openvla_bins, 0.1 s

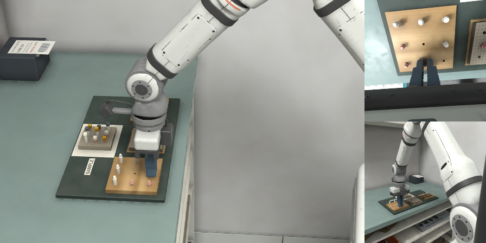R -65 101 1195, 1 81 59, 8 -59 81, 7. Base. Camera 815, -2 -81 -58

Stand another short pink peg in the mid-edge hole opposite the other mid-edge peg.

127 120 123 128 128 128 9 128 128 128
